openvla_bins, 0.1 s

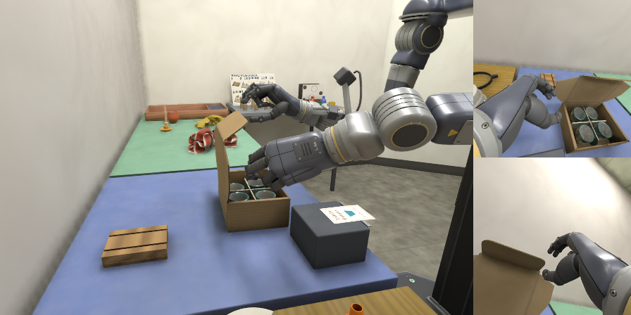R 36 -127 753, -90 42 -14, -38 -90 -21, 37, tips 15 21 125, 24 72 125, 6 73 125, -10 41 66, -21 39 59. L 59 24 541, -28 39 87, 94 -7 34, 36, tips 15 -21 124, 23 -72 125, 6 -73 126, -10 -40 66, -22 -39 60. Base. Camera 374, -1 -95 -32

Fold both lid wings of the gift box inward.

127 127 132 123 127 118 98 128 128 128 128 128 128 128 128 128 128 128 128 128 128 128 121 125 124 131 123 128 97 128 128 128 128 128 128 128 128 128 128 128 128 128 128 128 128 128 128
